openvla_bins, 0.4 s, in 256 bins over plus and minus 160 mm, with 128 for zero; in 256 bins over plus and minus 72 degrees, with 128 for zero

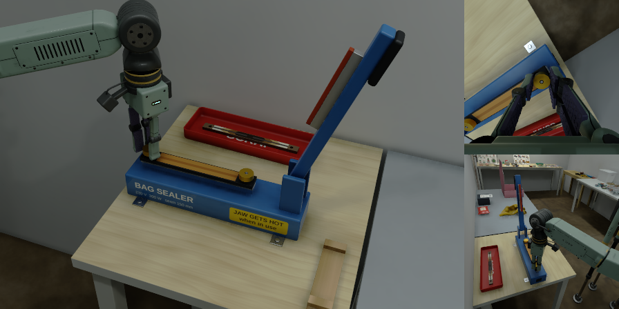R -159 -17 1011, -3 78 63, -59 -52 62, 26. Base. Camera 736, 3 -77 -63

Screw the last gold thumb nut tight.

128 128 128 128 133 132 87 128 128 128
